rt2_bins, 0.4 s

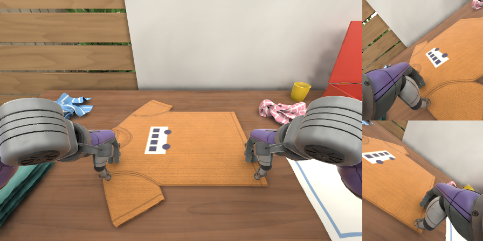R 496 -181 35, 0 0 -100, 100 0 0, 34, tips 15 22 124, 21 71 125, 4 71 125, -12 72 122. L 494 172 34, 0 0 -100, -100 0 0, 34, tips 15 -22 124, 21 -71 125, 4 -71 126, -12 -72 122. Base. Head 0 35. Camera 219 0 369, 82 0 -58, 0 -100 0

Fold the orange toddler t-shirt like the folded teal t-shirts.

0 129 128 121 128 128 128 163 128 128 128 128 128 128 128 128 128 128 128 128 128 127 122 128 128 128 166 128 128 128 128 128 128 128 128 128 128 128 128 128 128 128 128 128
